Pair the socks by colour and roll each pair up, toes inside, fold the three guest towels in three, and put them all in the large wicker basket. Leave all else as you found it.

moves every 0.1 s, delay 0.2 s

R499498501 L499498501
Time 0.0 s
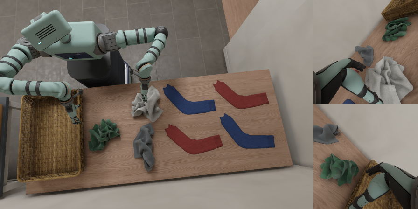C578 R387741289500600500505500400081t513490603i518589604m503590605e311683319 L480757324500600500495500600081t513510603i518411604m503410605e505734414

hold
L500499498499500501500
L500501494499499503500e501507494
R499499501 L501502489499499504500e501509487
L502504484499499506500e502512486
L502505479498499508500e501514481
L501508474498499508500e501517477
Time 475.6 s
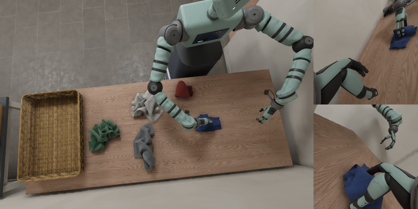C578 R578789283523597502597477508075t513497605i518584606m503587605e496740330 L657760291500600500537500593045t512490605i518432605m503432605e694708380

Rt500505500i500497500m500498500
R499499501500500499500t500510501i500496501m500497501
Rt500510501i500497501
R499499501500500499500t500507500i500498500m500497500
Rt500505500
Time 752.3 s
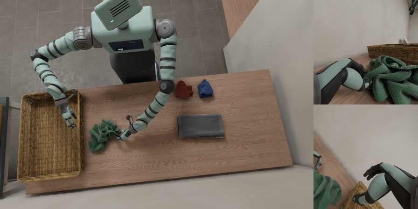C578 R382740278515586452525450417052t513507605i518572605m503572605e324731374 L433786261425566507532526591000t514465603i518452605m503452604e515730329

R501497504498499500500 L501483502498500498500m500505498
R502497504 L501481502498500498500
R503497504498499499500 L502480503497501497500t501486494
R503497504498499499500 L502479503497501497500
R502497504498499500500 L502479503497500498500
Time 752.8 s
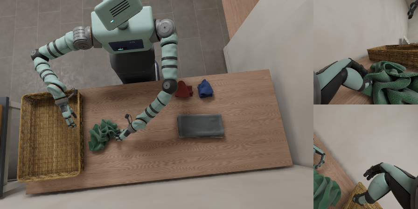C578 R383740279516585450525447419052t513507605i518572605m503572605e324733376 L433778261429570504533528590000t514465603i518452605m504453604e519724327

R502497504497498500500 L502479502497500498500
R503496505497498499500 L502478503496500498500
R503497505498499499500 L503477503496500497500
R504497505498498499500 L504476503496501497500
R504496505497498499500 L504475504495501497500
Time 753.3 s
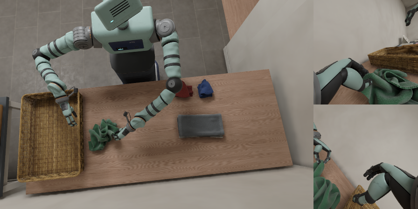C578 R383739281518582446527443422052t513507605i518572605m503572605e324735378 L434767261432574500535532588000t514465603i518452605m503453604e524717327

R505496505497498499500 L505474504495500498500
R506496505497498499500 L506474504495501498500
R506496506496498499500 L507473504494501497500
R506496506496498499500 L508473504493500498500
R507496506496497499500 L508472505493500498500
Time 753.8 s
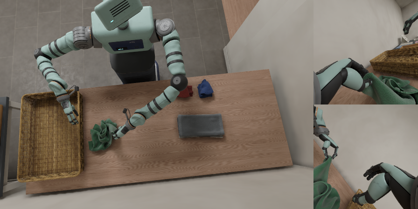C578 R386738283522579442529438427052t513507605i518572605m503572605e325738380 L437754263436577493538539584000t514465603i518452605m503453604e530708328

R508496505496497498500 L508472505494501498500
R508495505497497498500 L508471505493501498500
R508495506497497499500 L509471505493500498500
R508496506496498499500 L510471505493500499500
R508496505496498498500 L510471505493500499500e509484505
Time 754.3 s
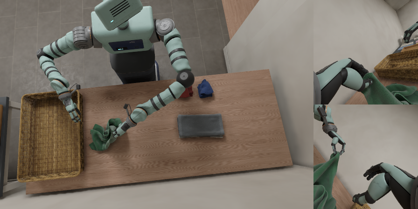C578 R390736285528574439531433433052t513507605i518572605m503572605e326741382 L441739264440578483540548578000t514465603i518452605m503453604e537701330

R509496505497497498500 L509472505494500498500
R509496505497497499500 L509472505494500499500
R508496505497498499500 L509472505493499499500
R509496505498498499500 L510473505494499499500
R510496505498498499500 L510473505494500499500
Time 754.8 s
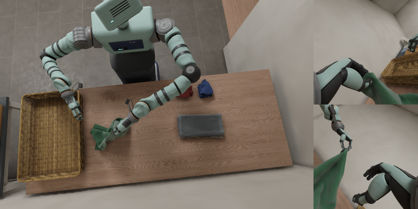C578 R394735287532569435531428438052t513507605i518572605m503572605e327746382 L446724266442577472540557572000t514465603i518452605m503453604e543693334

R510496505497498498500 L510473505494500499500
R510497505497497498500 L510472505494499500500
R511497505498497499500 L510473505494499500500
R511496504498498499500 L510473505494499500500
R511496504497498499500 L511472505494499500500
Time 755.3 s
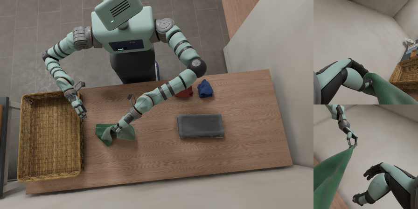C578 R400733289537565434532424443052t513507605i518572605m503572605e329749382 L451709268444574463540564565000t514465603i518452605m503453604e548686338

R512497505497498499500 L511473506494499500500
R512497505498498499500 L512473506494499500500
R512496504498498499500 L512473505494499500500
R513496504498498498500 L512472505494499500500e507487511
R513496505498498498500 L512472505494499500500e507488511
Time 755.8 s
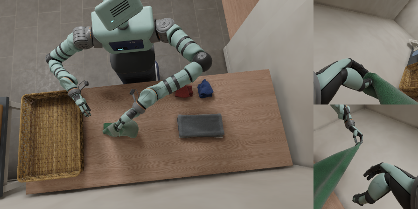C578 R406732291541561433532421448052t513507605i518572605m503572605e332754380 L457695270445569453539571558000t514465603i518452605m503453604e553680343

R513497505498497499500 L512472506494499501500e507491510
R514497504498497499500 L513473506494499501500
R514497504498498499500 L513473506494499501500
R514497504498498499500 L513473506494498501500
R515496504498498498500 L514472506494498501500
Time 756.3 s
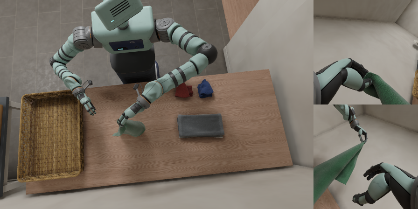C578 R413731293546558432532418452052t513507605i518572605m503572605e336758377 L464680272445563445537578551000t514465603i518452605m503453604e557675350

R515497504498498499500 L514472506494499501500
R515497504498498499500 L513472507494499501500
R514497504498498499500 L513473506494498501500
R512497504498498499500 L511478505496498501500
R509497503 L508484504497499501500
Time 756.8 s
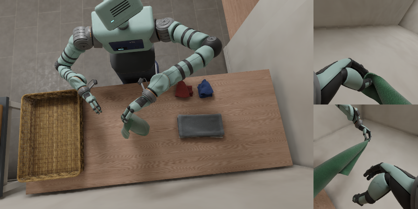C578 R421730294549554432532416457052t513507605i518572605m503572605e342764373 L471665275446555436535584543000t515465603i518452605m503453604e561671356

R505498502 L504491503
hold
hold
hold
hold
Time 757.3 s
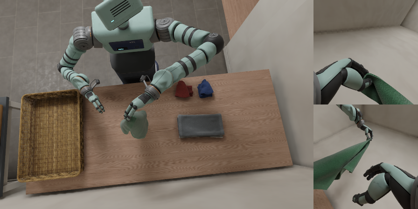C578 R424730295550553432532415458052t513507605i518572605m503572605e344765371 L473661275446553434534585541000t515465603i518452605m503453604e562670358

hold
hold
hold
hold
hold
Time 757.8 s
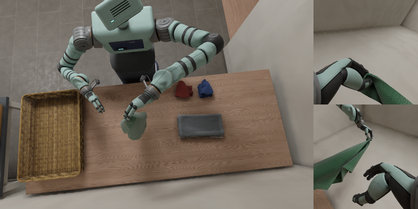C578 R424730295550553432532415458052t513507605i518572605m503572605e344765371 L473661275446553434534585541000t515465603i518452605m503453604e562670358

hold
hold
hold
hold
hold
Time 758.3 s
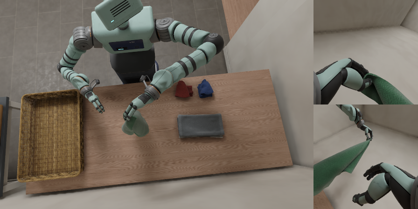C578 R424730295550553432532415458052t513507605i518572605m503572605e344765371 L473661275446553434534585541000t515465603i518452605m503453604e562670358

hold
hold
hold
hold
hold
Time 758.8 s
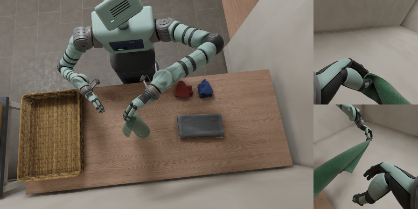C578 R424730295550553432532415458052t513507605i518572605m503572605e344765371 L473661275446553434534585541000t515465603i518452605m503453604e562670358

hold
hold
hold
hold
hold
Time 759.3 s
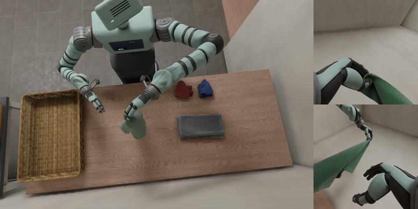C578 R424730295550553432532415458052t513507605i518572605m503572605e344765371 L473661275446553434534585541000t515465603i518452605m503453604e562670358

hold
hold
hold
hold
hold
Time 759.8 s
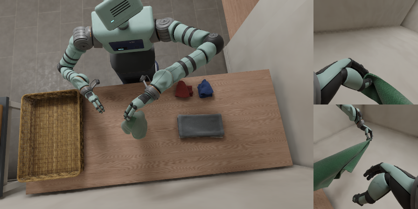C578 R424730295550553432532415458052t513507605i518572605m503572605e344765371 L473661275446553434534585541000t515465603i518452605m503453604e562670358

hold
hold
hold
hold
hold
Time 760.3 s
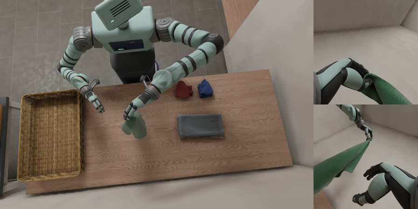C578 R424730295550553432532415458052t513507605i518572605m503572605e344765371 L473661275446553434534585541000t515465603i518452605m503453604e562670358

hold
hold
hold
hold
hold
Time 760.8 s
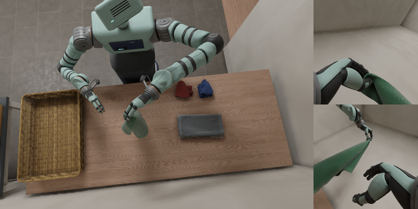C578 R424730295550553432532415458052t513507605i518572605m503572605e344765371 L473661275446553434534585541000t515465603i518452605m503453604e562670358

hold
hold
hold
hold
hold
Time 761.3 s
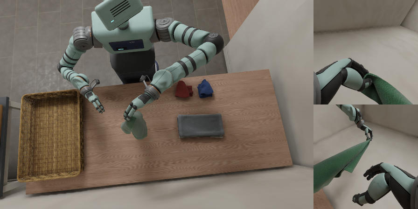C578 R424730295550553432532415458052t513507605i518572605m503572605e344765371 L473661275446553434534585541000t515465603i518452605m503453604e562670358

hold
hold
hold
hold
hold
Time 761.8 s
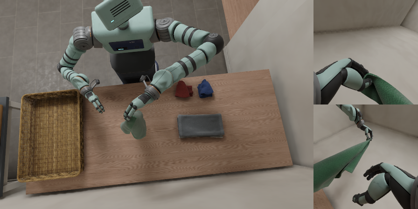C578 R424730295550553432532415458052t513507605i518572605m503572605e344765371 L473661275446553434534585541000t515465603i518452605m503453604e562670358

hold
hold
hold
hold
hold
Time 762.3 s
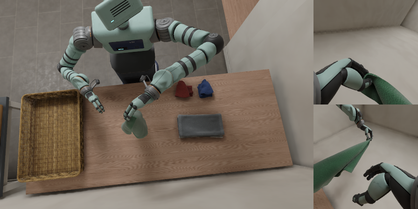C578 R424730295550553432532415458052t513507605i518572605m503572605e344765371 L473661275446553434534585541000t515465603i518452605m503453604e562670358

hold
hold
hold
hold
hold
